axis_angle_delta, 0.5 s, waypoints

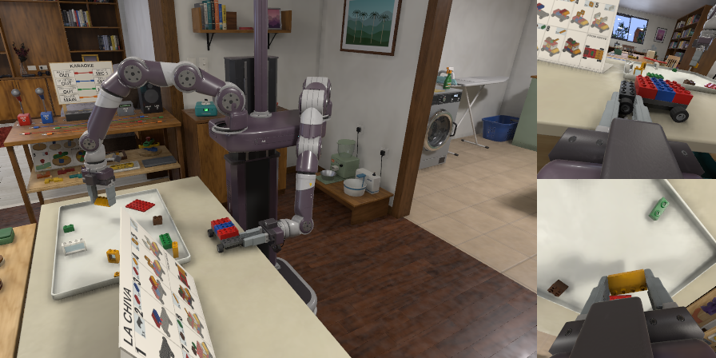R -49 -647 88, -1 -1 -100, -67 -74 1, 63. L 325 -259 22, -1 -100 1, -100 1 -1, 27. Base. Camera 1192 -638 662, -80 43 -41, 47 88 1

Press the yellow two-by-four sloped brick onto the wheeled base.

right position: 14.0 12.7 0.4; rotation: 0.05 0.00 1.00 16.0; gripper: 5.3
left position: 0.0 0.0 -0.1; rotation: 0.91 0.40 -0.08 0.2; gripper: 0.0
base: 0.0 0.0 0.0
